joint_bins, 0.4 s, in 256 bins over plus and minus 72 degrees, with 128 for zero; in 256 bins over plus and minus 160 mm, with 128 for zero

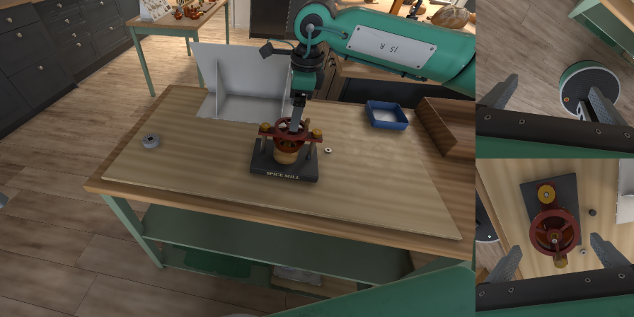R joints 103 50 -90 104 -80 98 -12, 568 -261 200, 0 0 -100, 92 -40 0, 106. L joints 98 81 -80 121 100 -104 42, 436 419 191, 0 0 -100, 0 -100 0, 110. Torso joints 534. Base. Camera 133 -16 526, 68 -15 -72, -21 -98 0

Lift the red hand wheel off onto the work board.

127 128 127 129 127 127 128 246 128 128 128 128 128 128 128 255 128 128 128 128
